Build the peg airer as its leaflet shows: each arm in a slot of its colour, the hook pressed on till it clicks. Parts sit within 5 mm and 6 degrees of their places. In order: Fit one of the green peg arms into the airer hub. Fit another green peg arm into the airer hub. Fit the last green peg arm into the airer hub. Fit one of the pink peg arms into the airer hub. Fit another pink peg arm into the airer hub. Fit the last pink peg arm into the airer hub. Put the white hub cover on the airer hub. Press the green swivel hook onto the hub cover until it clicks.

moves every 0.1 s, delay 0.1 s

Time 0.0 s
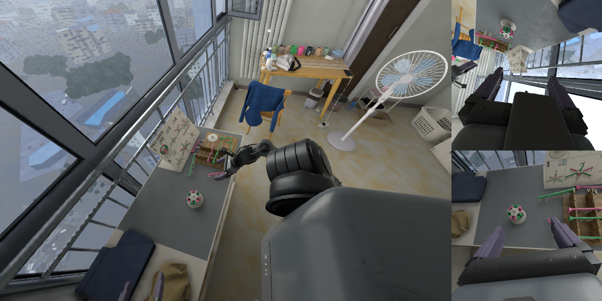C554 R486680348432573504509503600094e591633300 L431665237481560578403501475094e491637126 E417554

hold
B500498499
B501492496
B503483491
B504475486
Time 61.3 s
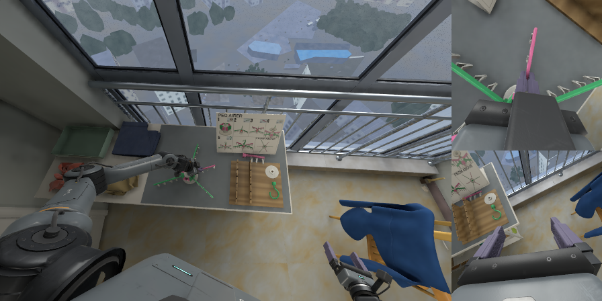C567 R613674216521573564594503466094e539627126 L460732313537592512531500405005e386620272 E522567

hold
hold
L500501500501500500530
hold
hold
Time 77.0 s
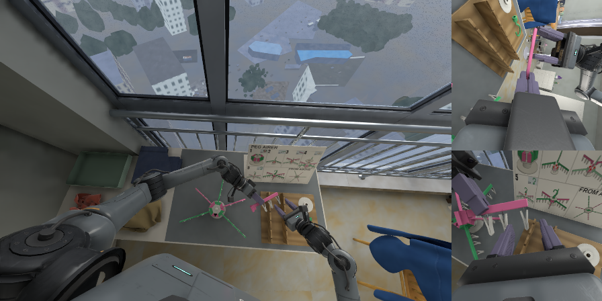C567 R573695261468571563589499546052e585631144 L549693262573541445520411459005e435638271 E522567

R515486487498506500500
R519492494498510499500 L499500500501502500500
R522500500497514499500 L496501498502504501500
R523505504497516499500 L492501496503508502500
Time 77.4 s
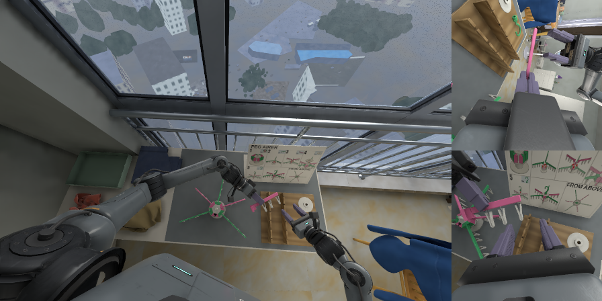C567 R579689255475573564593500537052e585627138 L548693262572541445519411459005e435638272 E522567

R524507505496517499500 L488501494505512503500
R524508505496518499500 L486501493506514503500
R525509506496518499500e486511507 L484502492507515503500
R523510505496517500500e486512510 L483503491507516503500
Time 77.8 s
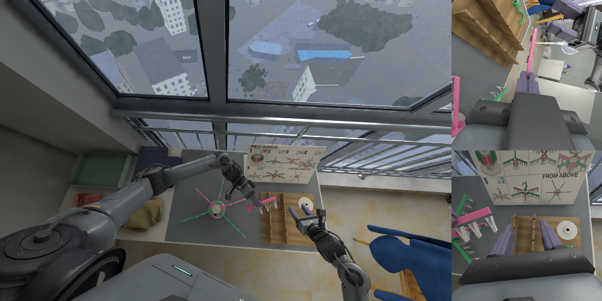C567 R590692257492577564599500512052e581629139 L544694260561548437515415450005e437635276 E522567

R524510505496517500500 L483502492507517503500
R525511505496518500500 L483502493508517502500e510485518
R524512504496518500500 L484502493508517501500e509481522
R522512504496518501500 L483502493508517501500e509481521
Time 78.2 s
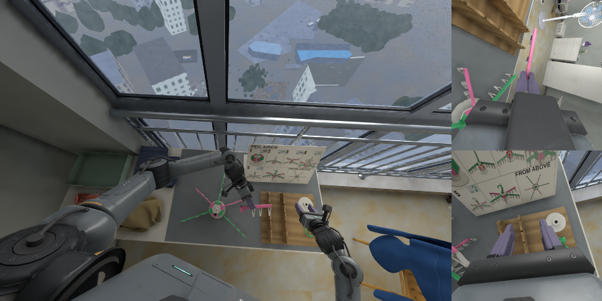C567 R601697260509580559599500485052e576634143 L536695256543558430504422438005e441630283 E522567

R523512504496518501500 L483502493508516501500e509482518
R523512504496518501500 L483503493508516500500e509482516
R523513504496518501500 L483503494507516499500e509485512
R523514504496518502500 L484503494507516499500e508489508
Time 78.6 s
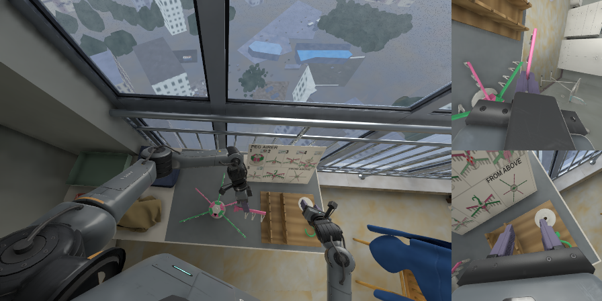C567 R611702262522584550591500459052e573639151 L529696253524567430488430429005e445621291 E522567

R522515503496517502500 L484503493508517498500e509487510
R522515503496517502500 L484502494508517497500e508486510
R522515503497518502500 L484503495507516497500e506489507
R521517503497517502500 L484503494507516497500
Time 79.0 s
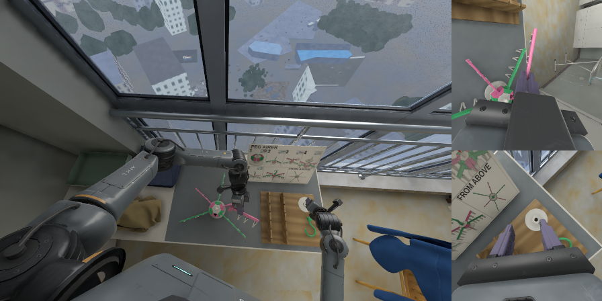C567 R621709263531588537577500436052e572643160 L521697250509574434467439427005e448616296 E522567

R518520502497515503500 L484503493507516496500
R514524502498511502500 L484503494506516495500
R509529502499507501500 L484504495506516495500
R505531500500504500500 L484504495506517495500
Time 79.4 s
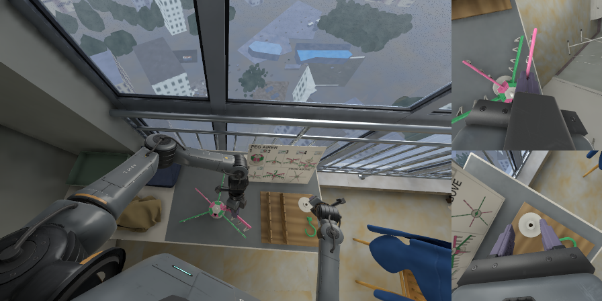C567 R628716264534590527562500421052e574645170 L515699247500580440449448431005e449613297 E522567

R502531500500502500500e500502513 L485503494505517495500
R500528500 L485503494504516494500
R499522500 L484504494504516493500
R499513500 L485504494504516493500
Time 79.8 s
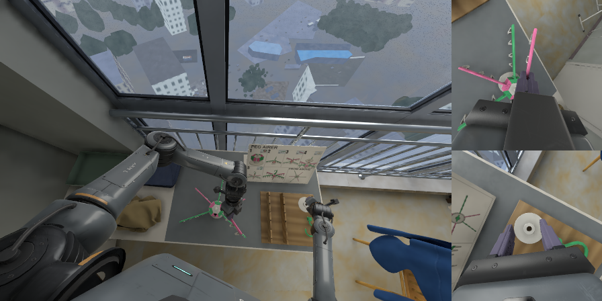C567 R630731265535590525557500418052e575645176 L508700245492586449427460445005e449612298 E522567

R500505500 L486504494504516493500
L486504494503516493500
L486504494502516492500
L485504494501516492500
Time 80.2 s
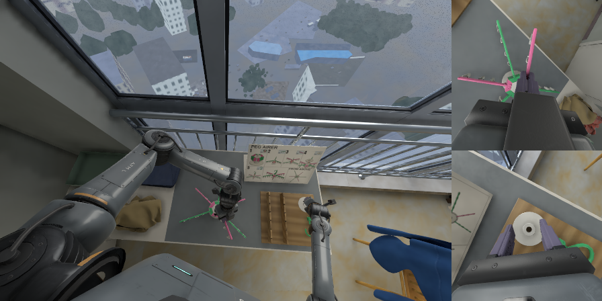C567 R630735265535590525557500418052e575645178 L501702242490589456411472463005e447611299 E522567

L486504493501516492500
L486505493501516492500
L486505493500516492500
L485505493499516492500
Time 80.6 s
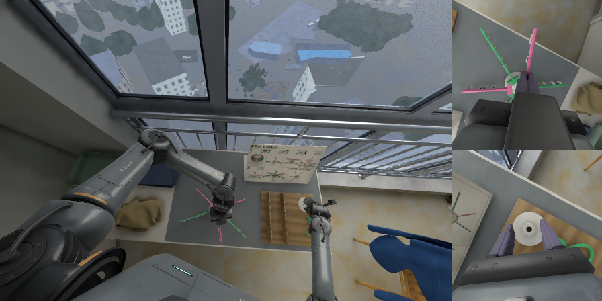C567 R630735265535590525557500418052e575645178 L495704239490591461402484487005e443611300 E522567

L485505493498516492500
L487508493498515493500
L489513494498512495500
L492519496499508496500
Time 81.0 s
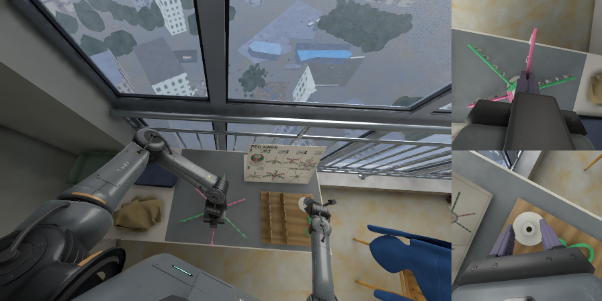C567 R630735265535590525557500418052e575645178 L489706236492592461400495508005e439611300 E522567

L495526498499505497500
L498529499
L500527500500501500500
L500521500
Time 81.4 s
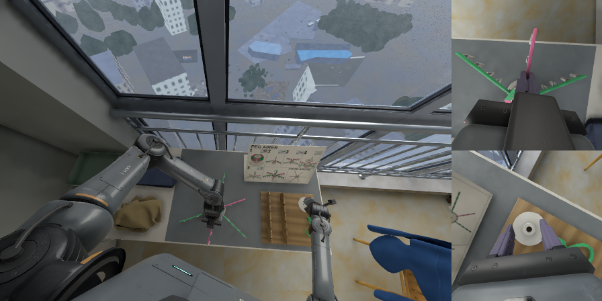C567 R630735265535590525557500418052e575645178 L486716235492591460402500520005e438616297 E522567

L500514500
L500507500
L500503501
R500500500
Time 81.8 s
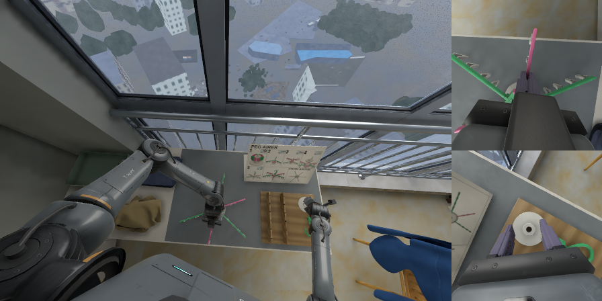C567 R630735265535590525557500418052e575645178 L486725235491591460402500520005e440619294 E522567

hold
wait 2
L500500499
L500501498
L501502498
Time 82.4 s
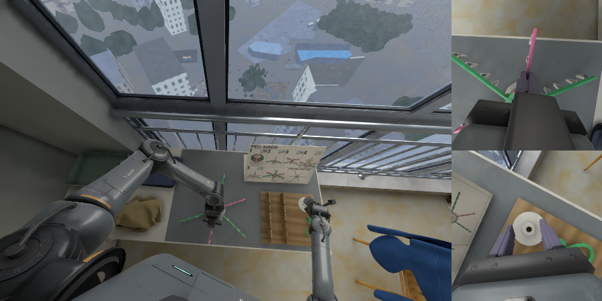C567 R630735265535590525557500418052e575645178 L486725235492591460402500520005e440619294 E522567

L501503499
L500503499
L499504500
L500505500
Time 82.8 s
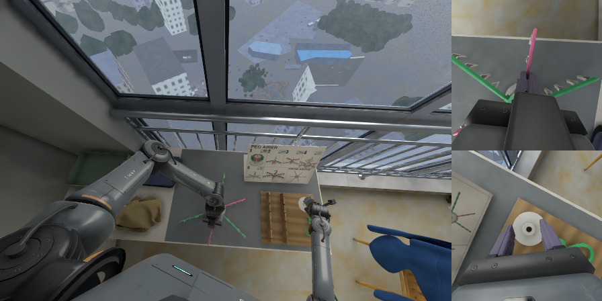C567 R630735265535590525557500418052e575645178 L486726234492591460402500520005e440620293 E522567

L500507500
L500510500
L500512500
L500512500
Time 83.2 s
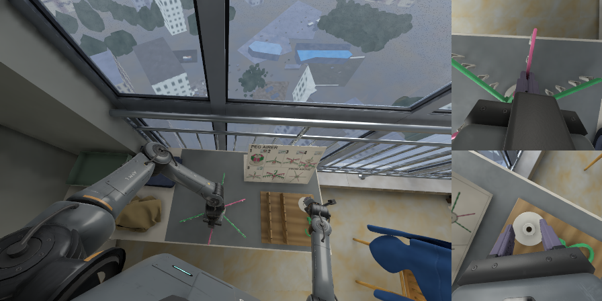C567 R630735265535590525557500418052e575645178 L486729234491591460402500520005e441621292 E522567

L500511500
L500506500
hold
hold
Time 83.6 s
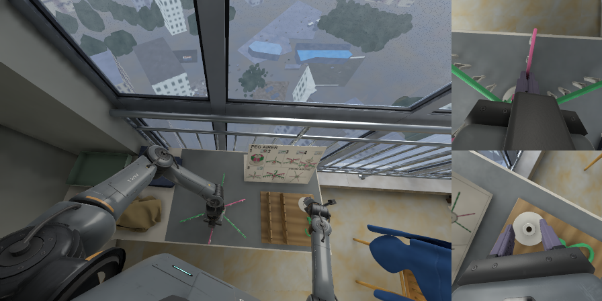C567 R630735265535590525557500418052e575645178 L486734234492591461402500520005e442623290 E522567

R500506500
R499513499
R499517500
R499518499
